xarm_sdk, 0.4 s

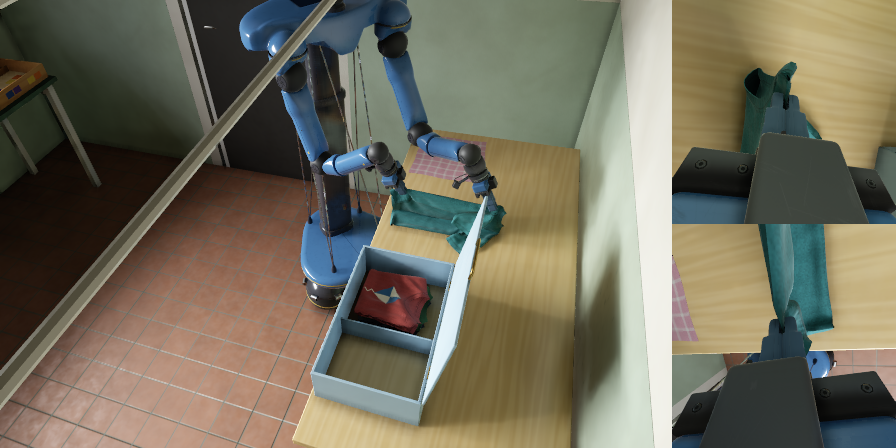R 454 23 156, 10 41 -91, 68 -70 -24, 4. L 702 248 155, 45 23 -86, 63 -76 13, 4. Base. Camera 1692 -834 1469, -65 30 -70, 47 88 -7
right.set_servo_cartesian([454.3, 23.4, 156.2, -165.0, -20.4, 38.8])
right.set_gripper_position(34)
left.set_servo_cartesian([702.3, 247.6, 154.8, 171.5, -29.1, 43.8])
left.set_gripper_position(36)
base.move(0.0, 0.0, 0.0)

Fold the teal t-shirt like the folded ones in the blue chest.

right.set_servo_cartesian([486.2, -11.3, 121.7, -160.1, -15.9, 38.7])
right.set_gripper_position(18)
left.set_servo_cartesian([732.0, 214.4, 120.2, 169.6, -31.8, 44.4])
left.set_gripper_position(17)
base.move(-0.1, 0.0, 0.0)
